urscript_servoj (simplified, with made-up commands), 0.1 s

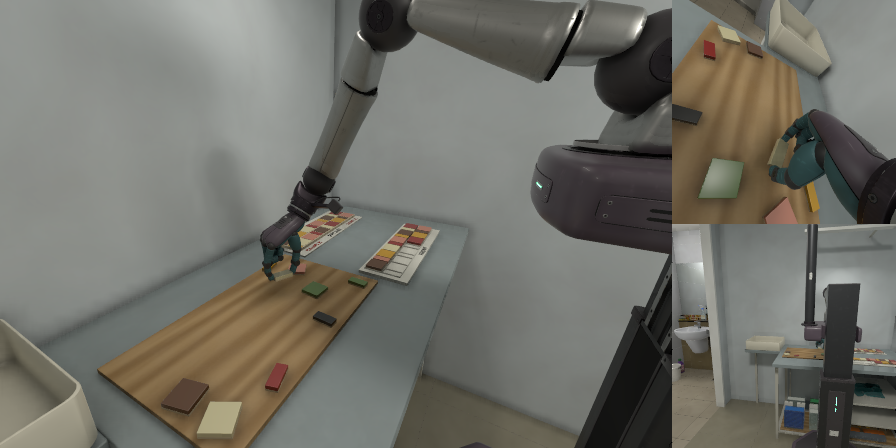R joints -3 76 -14 74 -98 -48 46, 612 58 859, 1 1 -100, 40 92 2, 26, tips 15 17 124, 15 73 125, 6 44 67, -10 40 59, -21 39 53. Torso joints 862. Base. Camera 211 548 1212, 44 -83 -35, -88 -48 2
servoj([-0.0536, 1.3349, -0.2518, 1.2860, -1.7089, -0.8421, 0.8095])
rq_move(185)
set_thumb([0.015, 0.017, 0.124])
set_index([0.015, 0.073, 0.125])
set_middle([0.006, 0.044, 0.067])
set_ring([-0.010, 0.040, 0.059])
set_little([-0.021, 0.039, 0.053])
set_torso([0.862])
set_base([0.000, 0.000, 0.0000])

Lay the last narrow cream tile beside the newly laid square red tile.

servoj([0.0530, 1.2541, -0.2421, 1.4645, -1.5898, -0.8188, 0.6906])
rq_move(224)
set_thumb([0.016, 0.030, 0.123])
set_index([0.016, 0.062, 0.123])
set_middle([0.006, 0.044, 0.065])
set_ring([-0.010, 0.041, 0.057])
set_little([-0.021, 0.040, 0.052])
set_base([0.000, 0.000, 0.0002])
